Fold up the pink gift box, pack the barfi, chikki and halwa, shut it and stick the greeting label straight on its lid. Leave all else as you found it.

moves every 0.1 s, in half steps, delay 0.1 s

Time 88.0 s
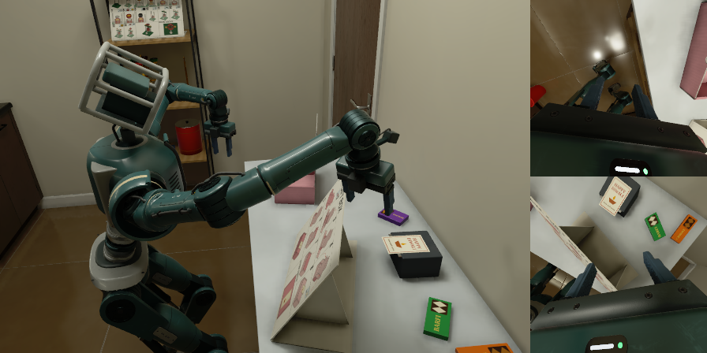C530 R552632439521595523577499436083e471611416 L448674595499600500588501453050e391624645

B493461521
B493461521
B493462521
B493462521
B494463520
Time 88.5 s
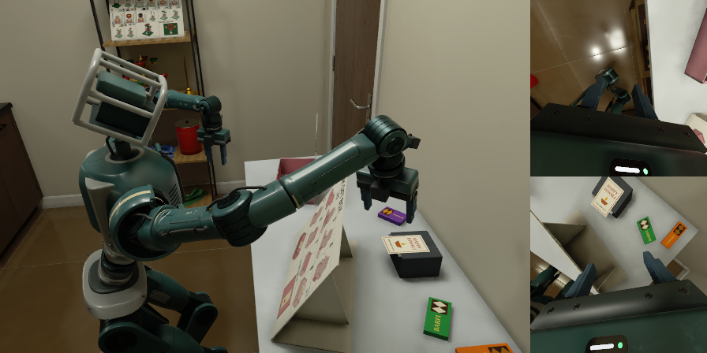C530 R561632430519595525582499443083e484611399 L444674576499600500592501461050e382624619

B494464519
B494466518
B494467518
B495468517
B495470516
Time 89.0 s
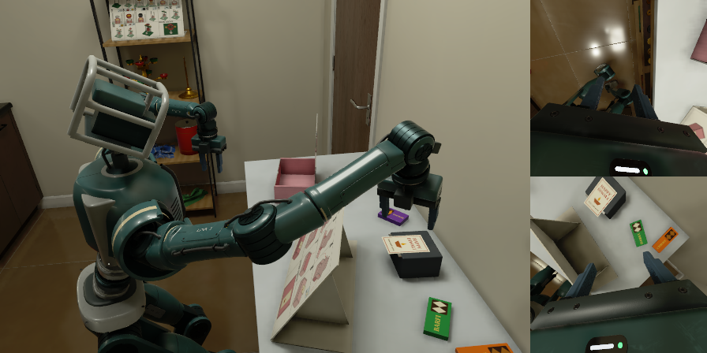C530 R568632425517595526586499448083e492611389 L442674563499600500594501467050e378624603

B495472515
B495473515
B495474514
B496477512
B496479511
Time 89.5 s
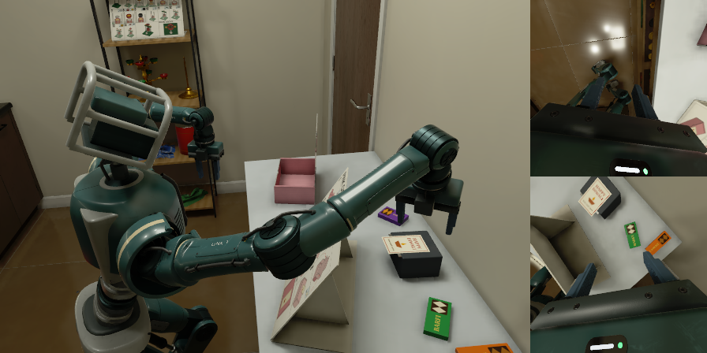C530 R575632419515595527589499454083e503611378 L441674549499600500596501473050e375624584

B496481510
B497483510
B498485508
B498487507
B498489506
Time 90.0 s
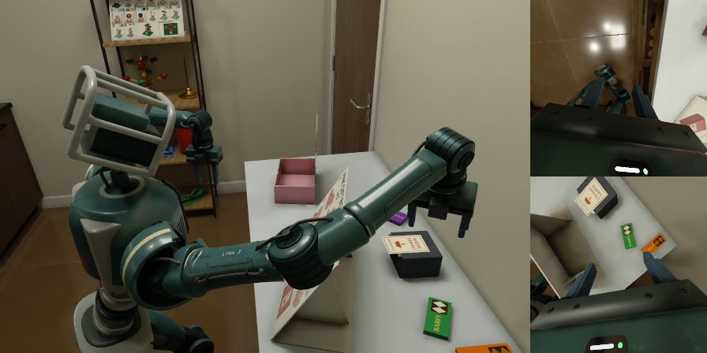C530 R579632417515595527590499456083e508611374 L441674543499600500597501476050e374624576

B498492505
B499494503
B499497501
hold
hold
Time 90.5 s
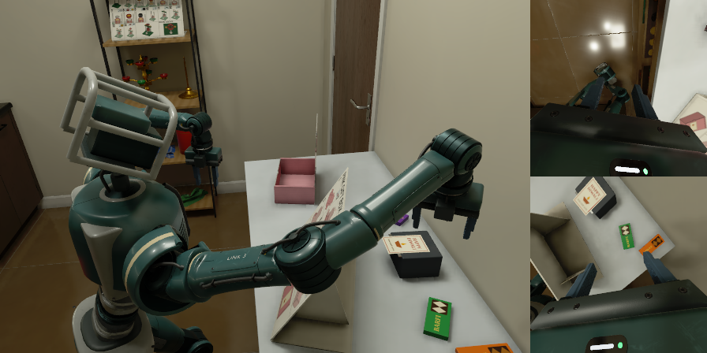C530 R581632416514595528591499458083e510611372 L441674540499600500597501477050e373624572

hold
hold
hold
hold
R507542504
R516586507
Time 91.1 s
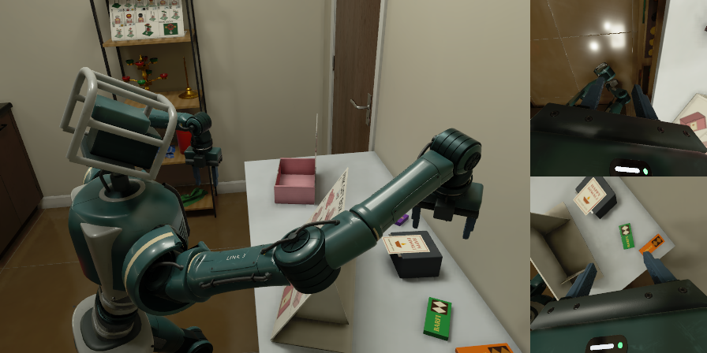C530 R581635416514595528591499458083e510612371 L441674540499600500597501477050e373624572

R521606507
R520602509
R518600510
R520602509
R518602507
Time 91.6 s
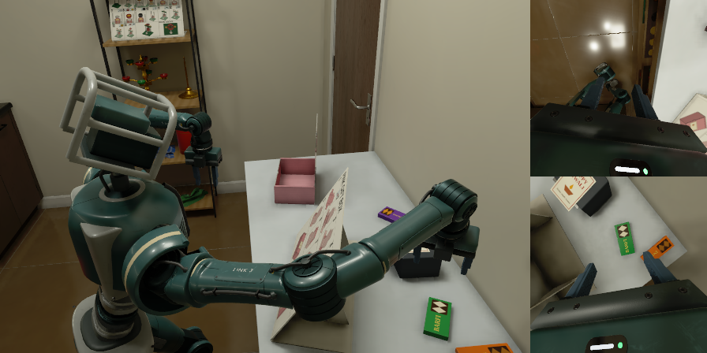C530 R586664419514595528591499458083e513624367 L441674540499600500597501477050e373624572

R518600507e511528506
R518598507
R518600510500500500500
R518598510
R518588507
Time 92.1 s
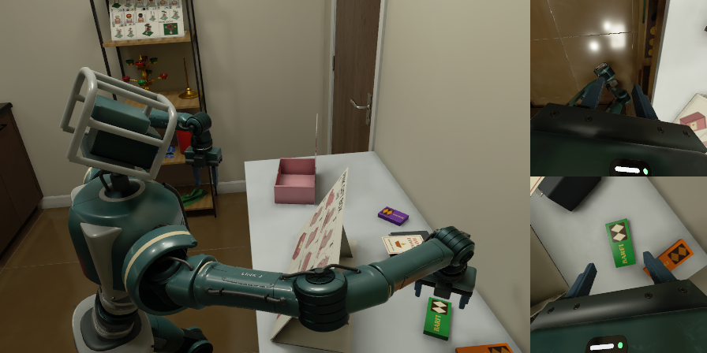C530 R591692421513595528591500458083e517633371 L441674540499600500597501477050e373624572

R510556504500500500500
R504522501
hold
R500500500
hold
hold
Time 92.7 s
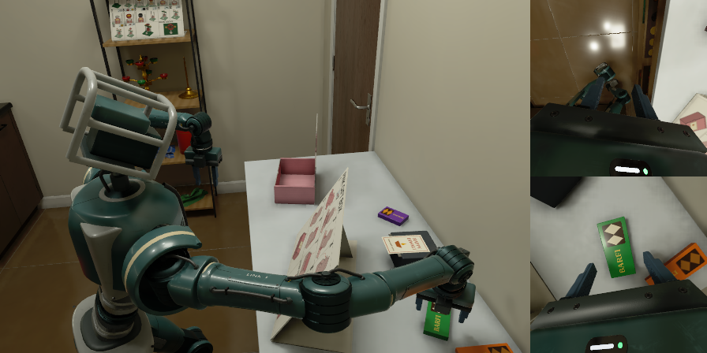C530 R593699422513595528591500458083e518636373 L441674540499600500597501477050e373624572

hold
hold
hold
R500498500
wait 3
R499526501500500500491
R500550503500500500486
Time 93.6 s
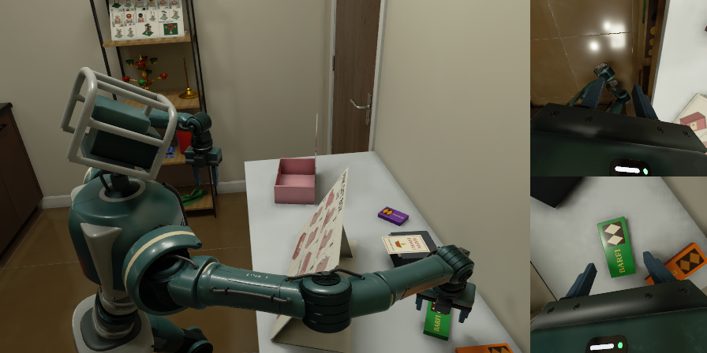C530 R593699422513595528591500458083e518636373 L441674540499600500597501477050e373624572

R501552504
R501534501
R500516500
R500506500
hold
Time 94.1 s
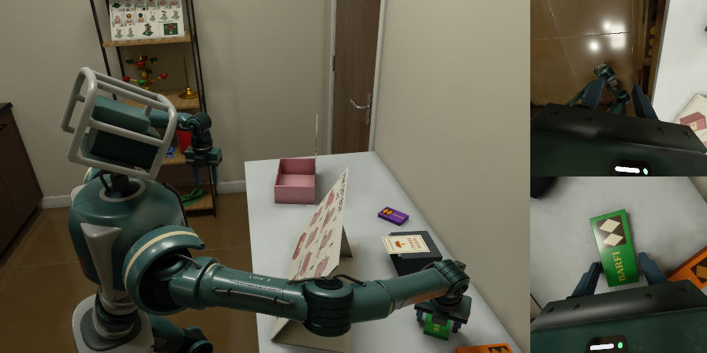C530 R593709422513595528591500458069e519640375 L441674540499600500597501477050e373624572

R500500500500500500483
hold
hold
hold
R500492500
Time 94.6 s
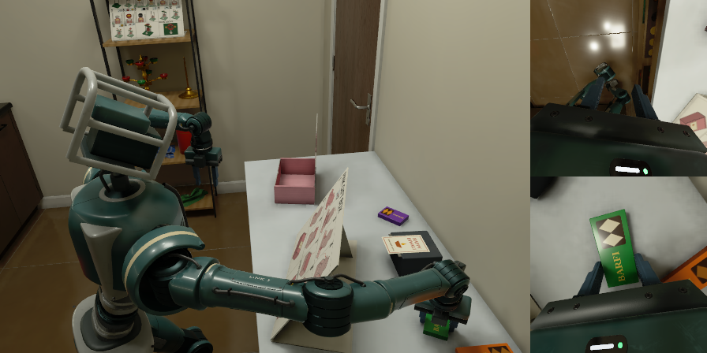C530 R593709422513595528591500458054e519640375 L441674540499600500597501477050e373624572

R500458500
R500428500
R500444500e499474499
R499480501e499484501
hold
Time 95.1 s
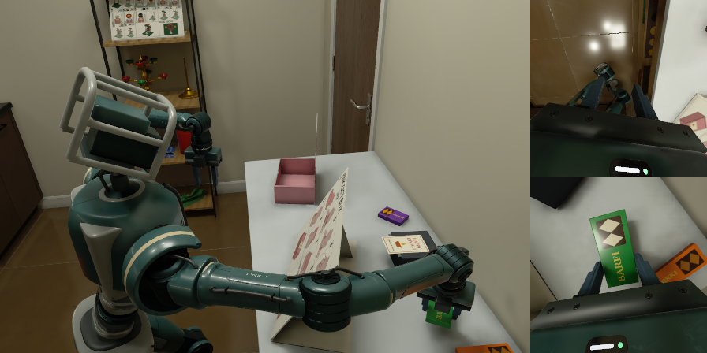C530 R593699422513595528591500458054e518635374 L441674540499600500597501477050e373624572

hold
R489456511500498500500
R479412524
R475392528500498500500
R473394530
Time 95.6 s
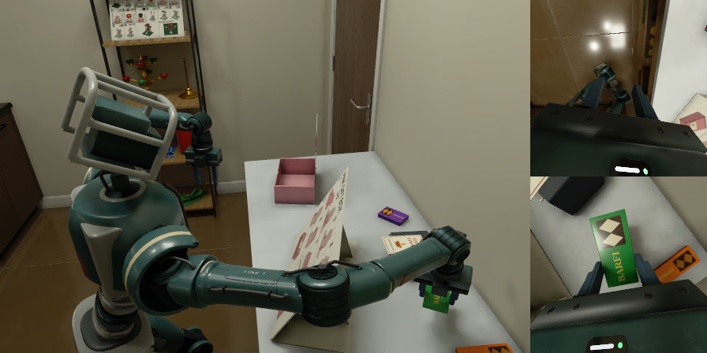C530 R589683426513595528591500459054e517629372 L441674540499600500597501477050e373624572

R475394528500498500500
R473394530500496500500
R470398533
R467400538501498501500e490454518
R459406544501498501500e489450520
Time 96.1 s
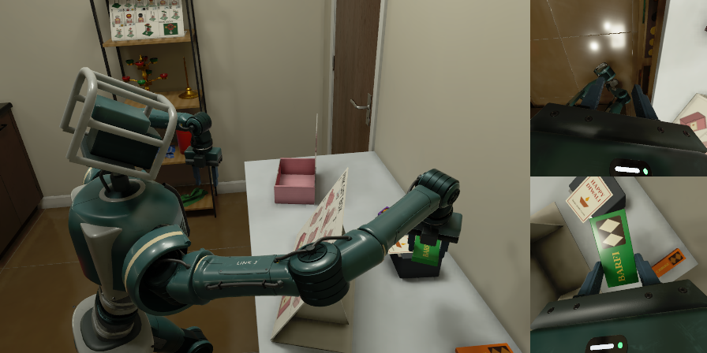C530 R582658434512595528592500461054e515621374 L441674540499600500597501477050e373624572

R452414551500498500500e489456520
R443426559500496500500
R439438566
R433450572500498500500
R428458575500496500500
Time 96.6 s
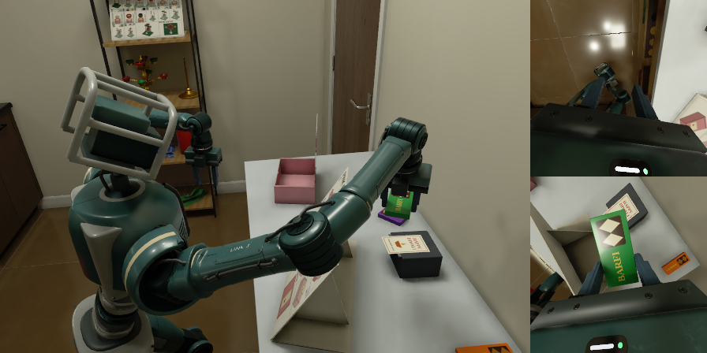C530 R565636451512595528593500463054e512608381 L441674540499600500597501477050e373624572

R426466576
R426468576503498500500
R425470578503498500500e487468535
R425470578500496500500e484464544
R425470578500496500500
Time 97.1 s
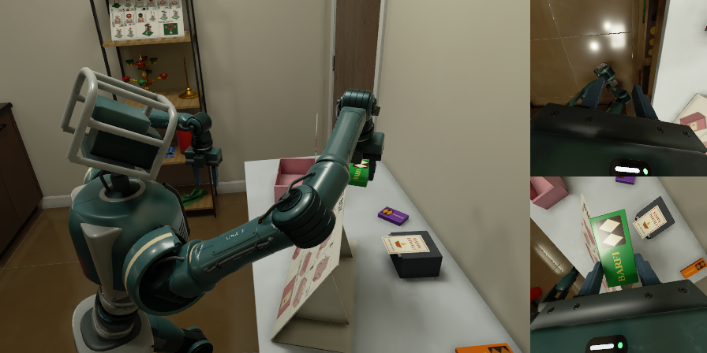C530 R544628472511595529594499465054e509599390 L441674540499600500597501477050e373624572

R429472573
R458482545
hold
R501500499
hold
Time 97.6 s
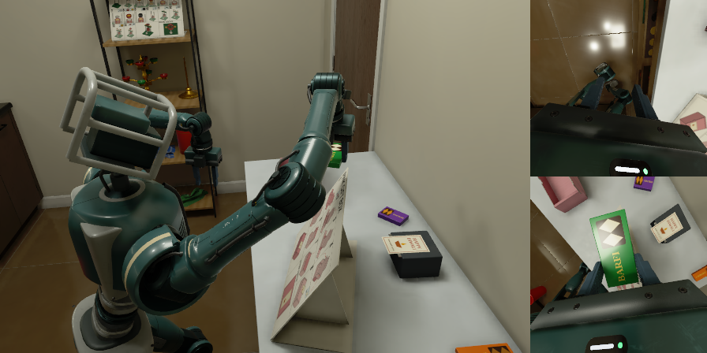C530 R534624482511595529594500466054e507596397 L441674540499600500597501477050e373624572

hold
hold
B501502502
B504507507
B509515514
B513522521
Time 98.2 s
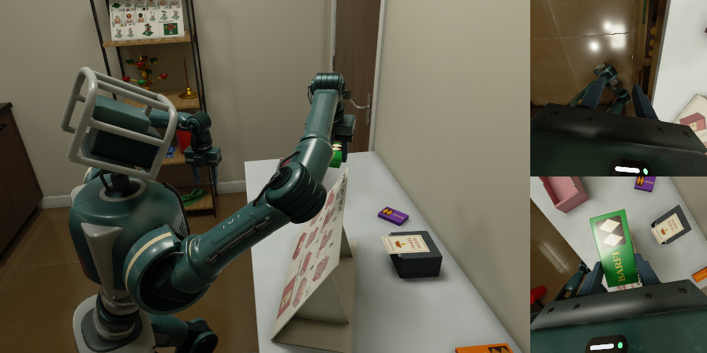C530 R534624485510595530595500467054e508596402 L439673542499600500598501478050e370624575

B515528527
B517531531
B518533532
B518531531
B516528528
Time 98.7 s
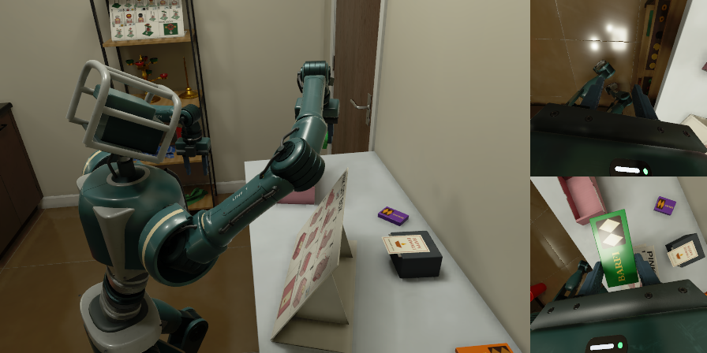C530 R527624518507595530598500478054e510596433 L427674564499600500599501489050e354624589

B513524523
R500498497 B509518517
B505510510
hold
hold
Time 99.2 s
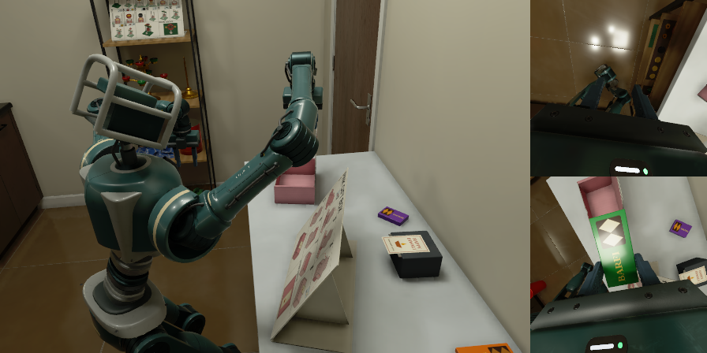C530 R521624538505595530599500485054e510596449 L418674577499600500600501496050e345624595

hold
hold
hold
hold
hold
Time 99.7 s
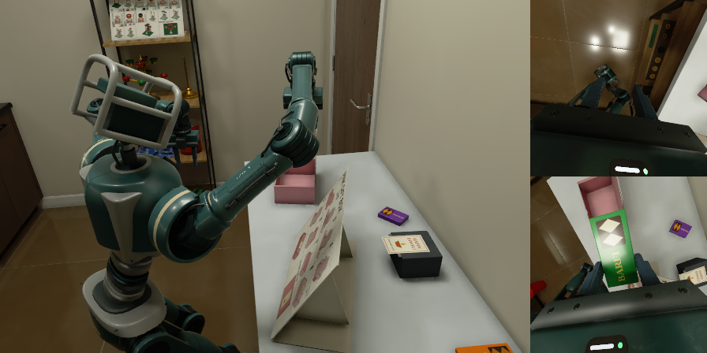C530 R521624537505595531599500484054e510596448 L418674576499600500600501496050e346624595

R490532530
R482566561500498500500
R479582575
R479580572
R479578569
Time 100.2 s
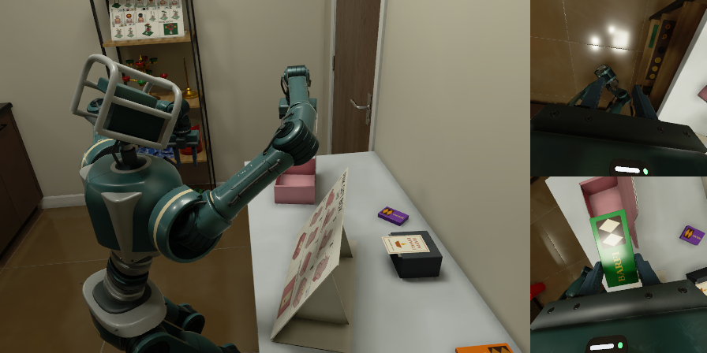C530 R517640551505595530599500486054e511600459 L418674576499600500600501496050e346624595

R479578572500498500500
R479580572
R482580569501498499500
R490582566e487536561
R500586562e486542562
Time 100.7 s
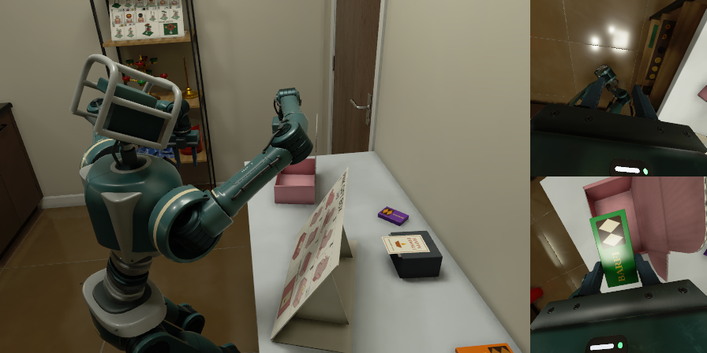C530 R511662570504595530599500487054e508610477 L418674576499600500600501496050e346624595

R511590557
R520592551
R520596540
R517602528
R511606517
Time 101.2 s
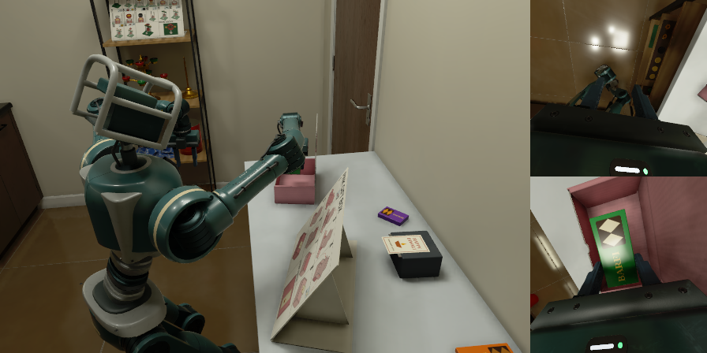C530 R514689582504595531599500487054e506626491 L418674576499600500600501496050e346624595

R506602506
R503584500
R500560500500500500512
R500530500
hold
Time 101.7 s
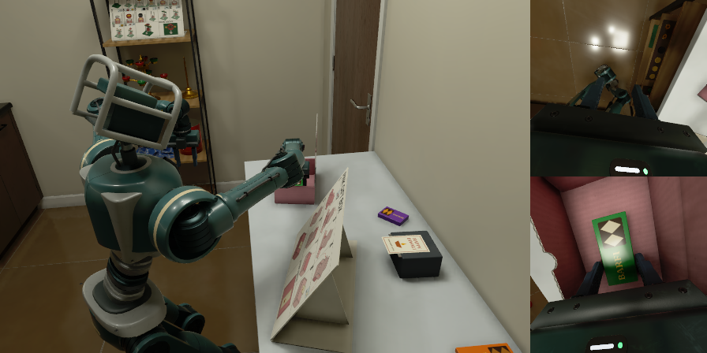C530 R515708583504595531599500487066e506637493 L418674576499600500600501496050e346624595

R501500499
hold
R500500500
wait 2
R500452500
R499406499
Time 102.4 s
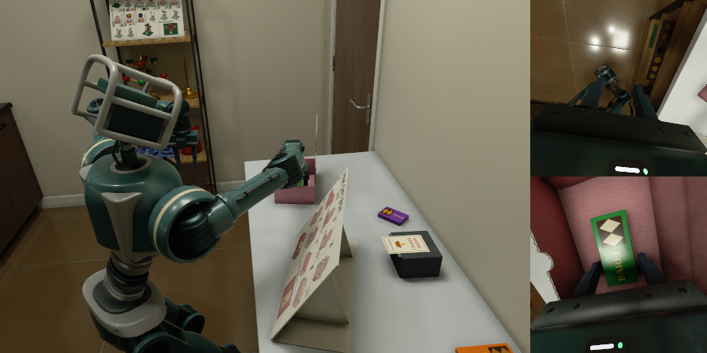C530 R515708583504595531599500487066e506637493 L418674576499600500600501496050e346624595

R497386492
R493394482e501432476
R493396467500506500500
R489402452500512500500
R487408442500512500500
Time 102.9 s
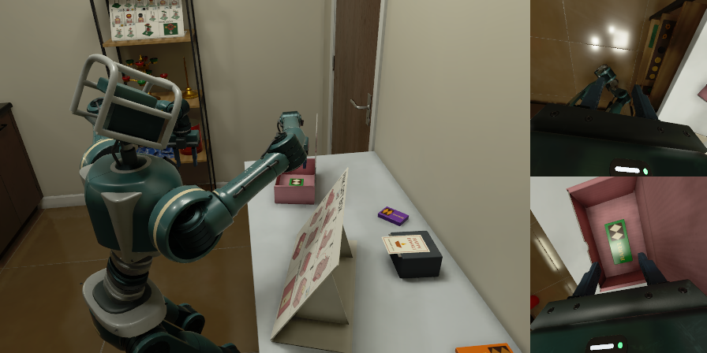C530 R514676576506595531599500483066e508616484 L418674576499600500600501496050e346624595

R489412435500512500500
R496418428500514500500
R504424422501516501503
R513432417501520501500
R523438412501522499505
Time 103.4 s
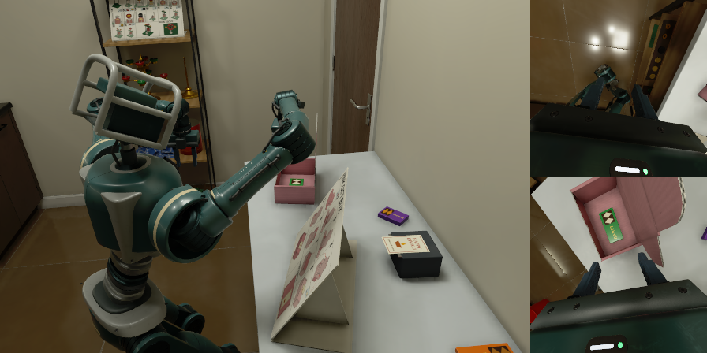C530 R514654556511594531595499469069e511602463 L418674576499600500600501496050e346624595

R528446410501522499500
R531450407500520500503e500476415
R534450407500522500500
R534448407500524500500
R537452407500524500500
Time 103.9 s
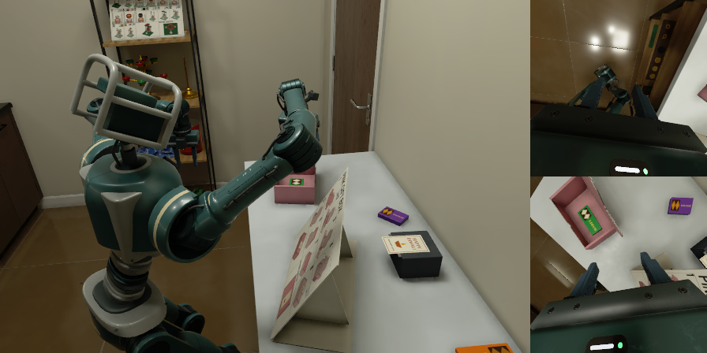C530 R522640533518594530587499451074e511597444 L418674576499600500600501496050e346624595

R538454408500524500504
R544460408500524497500
R551468407500524497500e490508434
R561482411500522500500e493516439
R571490415500520500500e504532448
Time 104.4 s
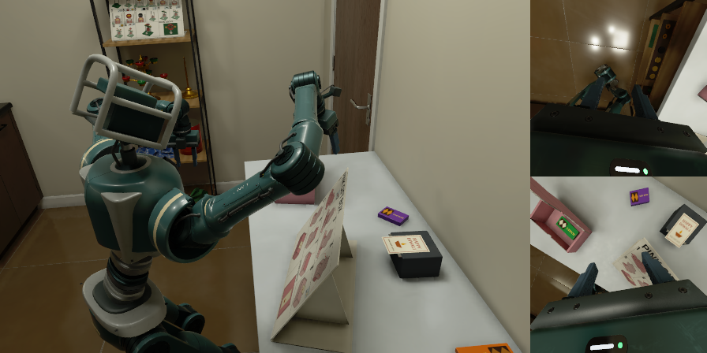C530 R536629506526593525573499431078e509599420 L418674576499600500600501496050e346624595

R576500418501520499500e513542456
R578504419501522499500
R578506419499522499500
R578506419499522499500
R576506421501522499500
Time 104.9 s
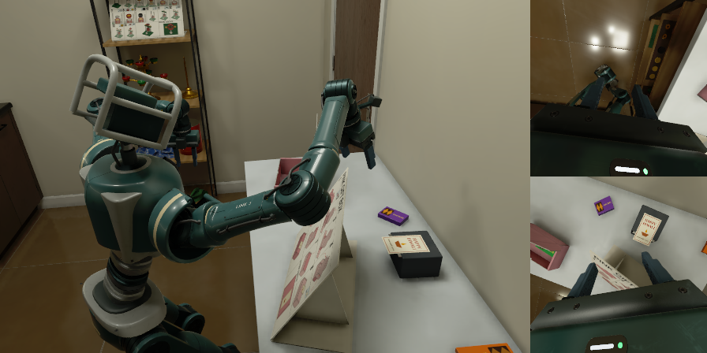C530 R556629486531593521559499420078e511607411 L418674576499600500600501496050e346624595

R578506419501524499500
R579506418501522499500
R572504425500520497500
R544502453
R513502484
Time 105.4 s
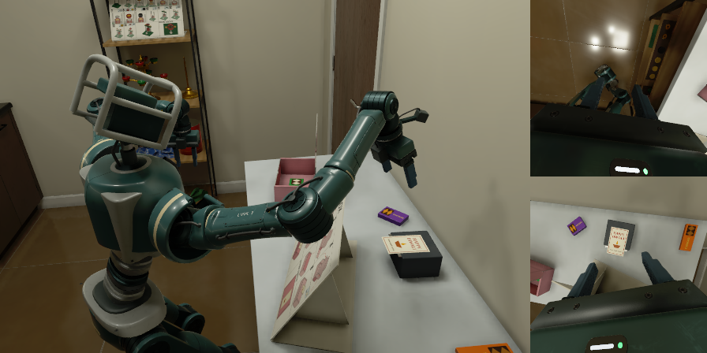C530 R577631465535592516543499410078e512614406 L418674576499600500600501496050e346624595

R500500500
R500498503500500500500
hold
hold
B500499500
B497495496
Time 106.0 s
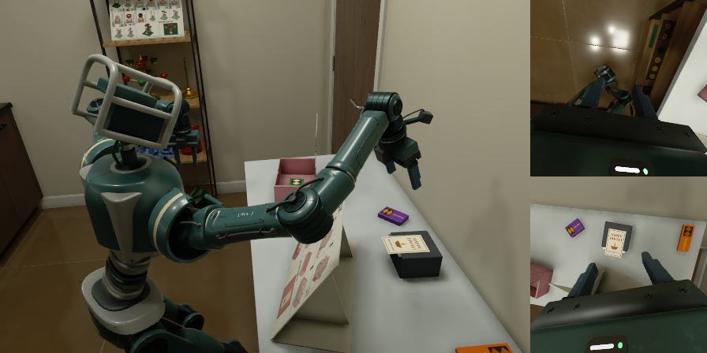C530 R577630465536592516543499409078e512614406 L418674576499600500600501496050e346624595

B492488490
B487480483
R500502494 B484474478
B482471475
B482471475
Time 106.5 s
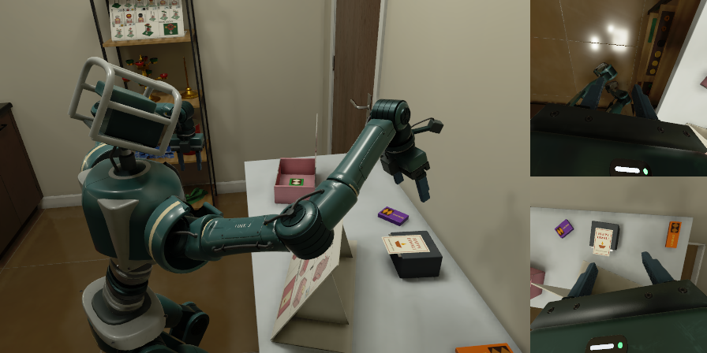C530 R578631444536592514537499407078e510614386 L426674564499600500600501490050e356624585

B484474478
B487479483
B492487489
hold
hold
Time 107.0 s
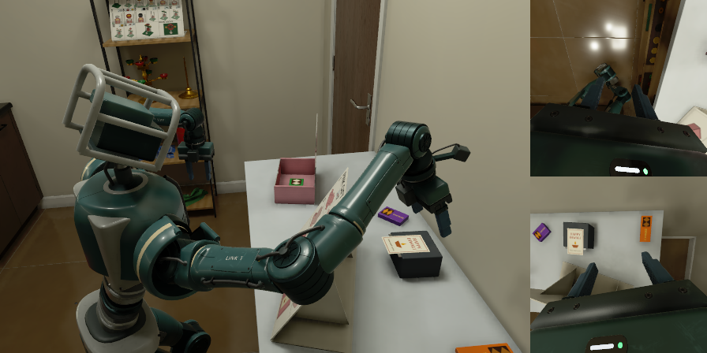C530 R578631419537592512531499405078e507614369 L434673549499600500599501484050e364624577

hold
hold
hold
hold
hold
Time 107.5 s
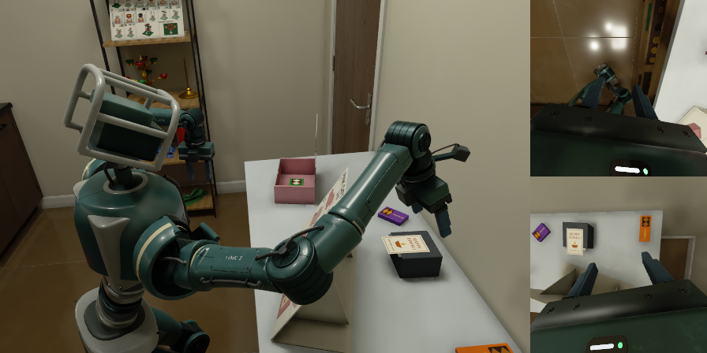C530 R578631420537592511531499405078e507614369 L434674550499600500599501484050e364624577

R516538487500504500500
R533576473500508500500
R540592469500510500500
R538588470501510499500
R537588469501510499500
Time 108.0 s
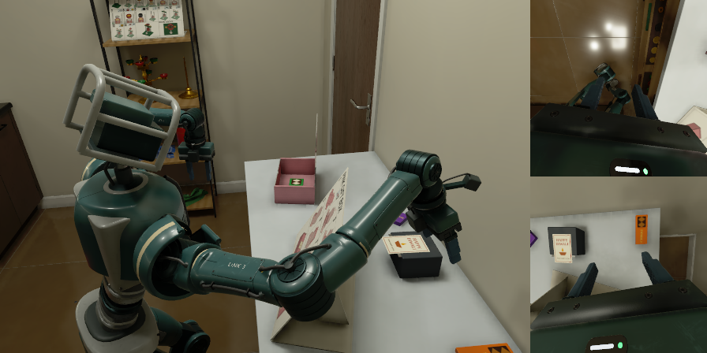C530 R586648414538592509525499403078e508622366 L434674550499600500599501484050e364624577

R537590466501510499500
R538590468499510499500
R537588469499508499500
R537588469501508499500
R538588468501510499500
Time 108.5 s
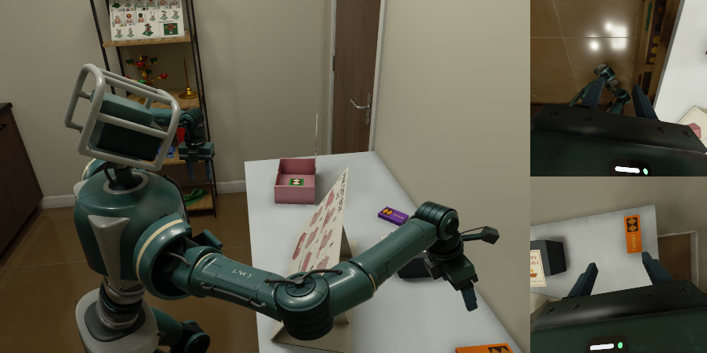C530 R595670407539592506518499402078e509629364 L434674550499600500599501484050e364624577

R537588469500510497500
R535586470499508499500
R535584470500508500500
R534578472501508499500
R521548482
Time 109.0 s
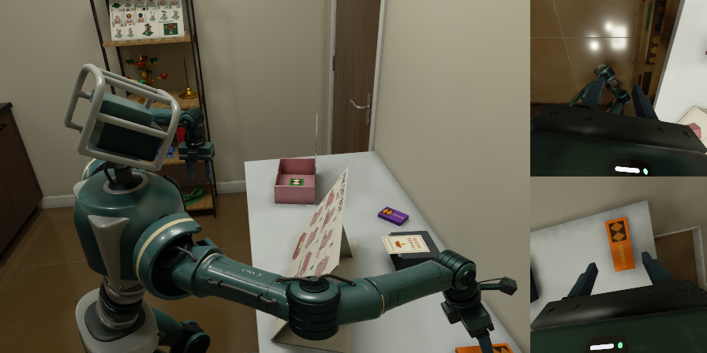C530 R606697398540592504508500400078e514635370 L434674550499600500599501484050e364624577

R507518493
R501502501
hold
hold
hold
R503522503500500500490
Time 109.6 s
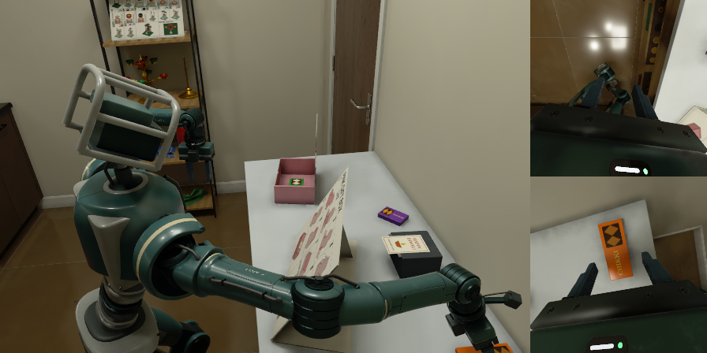C530 R607699397541591504508500400078e514636371 L434674550499600500599501484050e364624577

R504544507500500500486
R504548507
R501534504500500500480
R501516501
hold
